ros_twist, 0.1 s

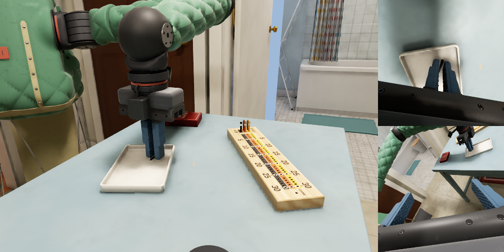R 647 -86 1058, -4 92 -39, 93 -11 -36, 110. L 819 329 817, 0 0 -100, 74 67 0, 9. Camera 1279 231 1038, -88 32 -35, 35 93 -3

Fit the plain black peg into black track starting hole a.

right_twist: {linear: {x: 0.000, y: 0.000, z: 0.000}, angular: {x: 0.00, y: 0.00, z: 0.00}}
right_gripper: {position: 0.110}
left_twist: {linear: {x: 0.000, y: 0.000, z: 0.000}, angular: {x: 0.00, y: 0.00, z: 0.00}}
left_gripper: {position: 0.018}
